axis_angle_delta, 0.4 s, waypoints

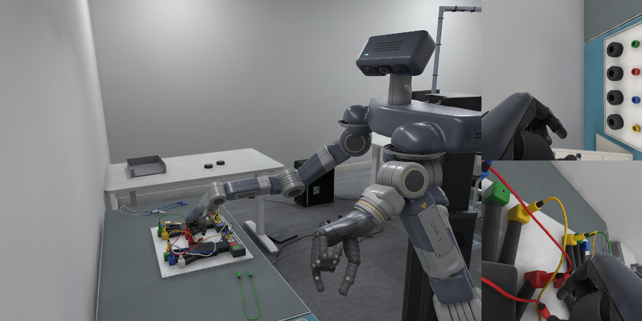R 673 -309 818, -10 -36 -93, 96 -28 0, 11, tips 15 28 124, 15 65 125, 6 44 74, -10 40 66, -21 39 60. L 321 445 1073, 20 61 -77, -95 31 0, 12, tips 15 -28 125, 15 -67 126, 6 -44 74, -10 -40 66, -22 -39 59. Base. Camera 462 993 1451, 2 -97 -25, -100 -1 -4

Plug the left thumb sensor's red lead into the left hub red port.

right position: -0.1 -0.3 -0.7; rotation: 0.14 -0.99 0.05 0.4; gripper: 1.0; thumb: 0.0 0.3 -0.1; index: 0.0 -0.3 -0.1; middle: 0.0 0.0 0.0; ring: 0.0 0.0 0.0; little: 0.0 0.0 0.0
left position: 0.0 0.0 0.0; gripper: 1.2; thumb: 0.0 0.0 0.0; index: 0.0 0.0 0.0; middle: 0.0 0.0 0.0; ring: 0.0 0.0 0.0; little: 0.0 0.0 0.0
base: 0.0 0.0 0.0
